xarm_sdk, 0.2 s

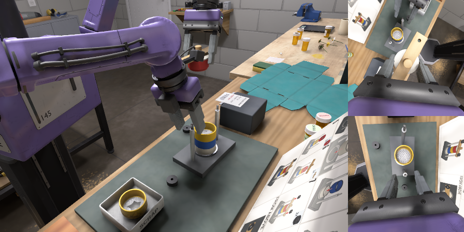R 531 -1 145, 19 22 -96, 97 -19 14, 46. L 501 172 242, 0 -41 -91, -100 1 0, 57. Base. Camera 685 -425 457, -35 77 -54, 92 38 -6
right.set_servo_cartesian([530.7, -1.1, 144.7, 171.4, -14.4, 80.9])
right.set_gripper_position(414)
left.set_servo_cartesian([501.0, 171.9, 242.4, -180.0, -24.5, -90.4])
left.set_gripper_position(515)
base.move(0.0, 0.0, 0.0)

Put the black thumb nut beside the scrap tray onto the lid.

right.set_servo_cartesian([522.9, -22.9, 132.8, 171.6, -9.3, 92.4])
left.set_servo_cartesian([501.1, 172.0, 242.6, -180.0, -24.5, -90.4])
left.set_gripper_position(443)
